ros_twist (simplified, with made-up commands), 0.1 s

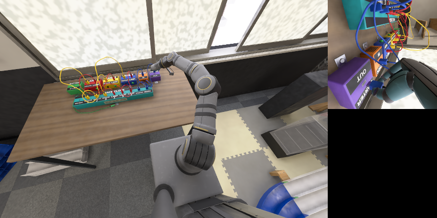R 695 67 81, 65 2 -76, -1 100 2, 5, tips 14 27 104, 13 51 105, 6 38 53. Base. Camera 8 144 625, 52 -11 -85, -21 -98 0

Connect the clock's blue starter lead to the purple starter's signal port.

twist: {linear: {x: 0.000, y: 0.000, z: 0.000}, angular: {x: 0.00, y: 0.00, z: 0.04}}
gripper: {position: 0.000}
thumb: {thumb_x: 0.000, thumb_y: 0.000, thumb_z: 0.000}
index: {index_x: 0.000, index_y: 0.000, index_z: 0.000}
middle: {middle_x: 0.000, middle_y: 0.000, middle_z: 0.011}
cmd_vel: {linear: {x: 0.000, y: 0.000}, angular: {z: 0.00}}
